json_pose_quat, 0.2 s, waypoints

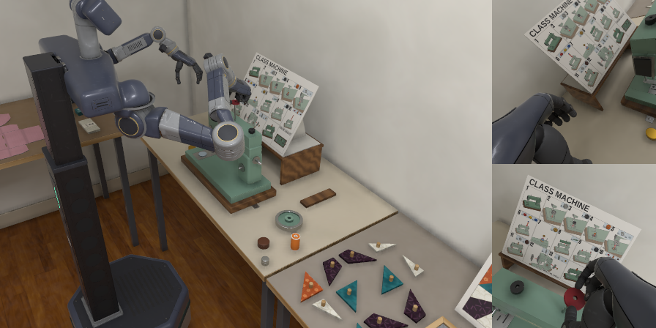R 494 -115 1119, 0 27 -96, 100 0 0, 16, tips 16 25 107, 17 68 108, 6 44 65, -10 42 58, -22 41 52. L 504 300 1052, -3 -11 -99, -86 50 -3, 69, tips 15 -5 124, 21 -89 126, 4 -89 126, -13 -89 122, -27 -89 109. Base. Camera -303 -1429 1879, 45 70 -56, 84 -54 1
{"right": {"position": [0.494, -0.115, 1.119], "rotation": [0.098, -0.701, -0.700, -0.098], "gripper": 0.016, "thumb": [0.016, 0.025, 0.107], "index": [0.017, 0.068, 0.108], "middle": [0.006, 0.044, 0.065], "ring": [-0.010, 0.042, 0.058], "little": [-0.022, 0.041, 0.052]}, "left": {"position": [0.504, 0.300, 1.052], "rotation": [0.040, 0.498, -0.865, 0.040], "gripper": 0.069, "thumb": [0.015, -0.005, 0.124], "index": [0.021, -0.089, 0.126], "middle": [0.004, -0.089, 0.126], "ring": [-0.013, -0.089, 0.122], "little": [-0.027, -0.089, 0.109]}, "base": [0.000, 0.000, 0.000]}

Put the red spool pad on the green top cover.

{"right": {"position": [0.494, -0.115, 1.114], "gripper": 0.002, "thumb": [0.017, 0.029, 0.106], "index": [0.018, 0.065, 0.107], "ring": [-0.010, 0.041, 0.058], "little": [-0.021, 0.041, 0.052]}, "left": {"little": [-0.027, -0.088, 0.109]}}
